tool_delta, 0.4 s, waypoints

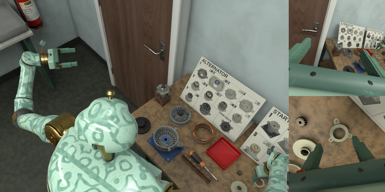R 529 1218 408, 1 100 -1, 100 -1 3, 66. L -381 875 921, 95 15 26, 28 -12 -95, 110. Base. Camera 1283, -2 80 60, 100 3 0

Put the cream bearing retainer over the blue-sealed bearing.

R506506550500500501500 L500500500 B500500500
